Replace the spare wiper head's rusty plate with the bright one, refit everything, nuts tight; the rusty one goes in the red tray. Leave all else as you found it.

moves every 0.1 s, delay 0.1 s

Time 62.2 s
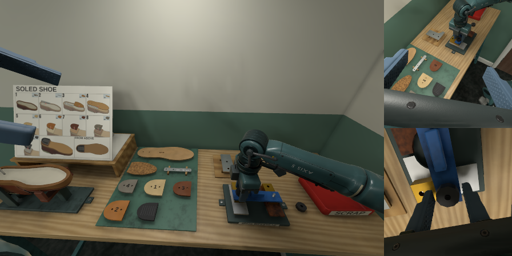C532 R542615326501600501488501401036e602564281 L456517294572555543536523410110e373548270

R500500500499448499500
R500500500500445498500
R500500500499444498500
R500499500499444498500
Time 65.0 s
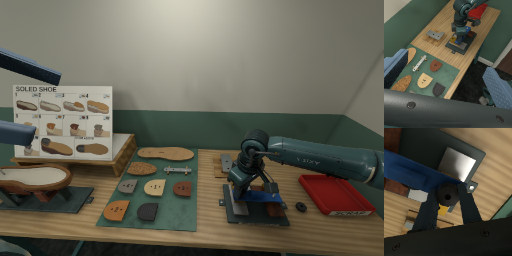C532 R541615325499600500423500437028e603549283 L456517294572555542536523410110e373548270

R500499500500498498500
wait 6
R500498499
hold
hold
hold
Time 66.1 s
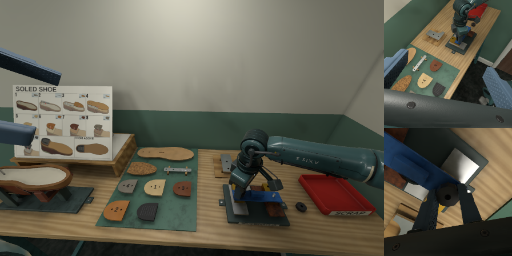C532 R541615325499600500430500429028e603549283 L456517294572555542536523410110e373548270

R500500499500500500500
hold
hold
hold
R500500500
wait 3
R500499499501523499513
R500499499501545499500
R500499499501554500500
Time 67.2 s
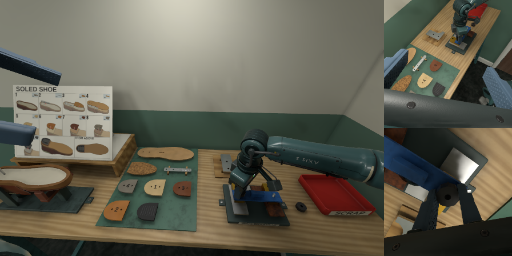C532 R541615325500600500421500438031e603549284 L456517294572555542536523410110e373548270

R500500500501556501500
R500500500501556502500
R500500500501555501500
R500500500501556501500
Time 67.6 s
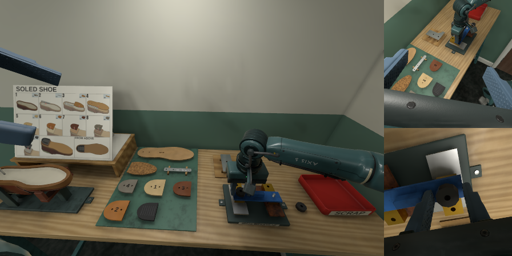C532 R541615325501600501401501514041e603551283 L456517294572555542536523410110e373548270

R500500500501556501500
R500500500501555501500
R500500500501556501500
R500500500501556502500e501501499
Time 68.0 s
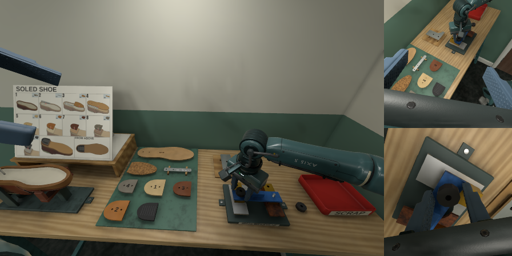C532 R541615325501600501443500582041e603553283 L456517294572555542536523410110e373548270

R500500500501556502500
R500500500501555501500
R500500500501556501500
R500500500501556501500
